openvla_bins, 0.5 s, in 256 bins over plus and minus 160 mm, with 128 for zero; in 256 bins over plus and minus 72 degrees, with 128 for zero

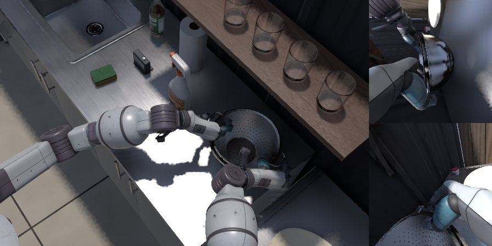R 319 135 1404, 35 -36 87, 87 47 -15, 32, tips 24 25 154, 30 77 154, 6 77 154. L 122 -10 1473, 45 -32 83, -83 -49 26, 32, tips 22 -31 152, 30 -83 155, 6 -83 154. Camera 1388, 4 -50 -87

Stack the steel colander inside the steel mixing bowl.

127 129 125 128 128 128 87 127 123 127 128 134 128 128 134 128 126 129 125 128 128 128 90 127 134 129 128 121 128 128 121 129
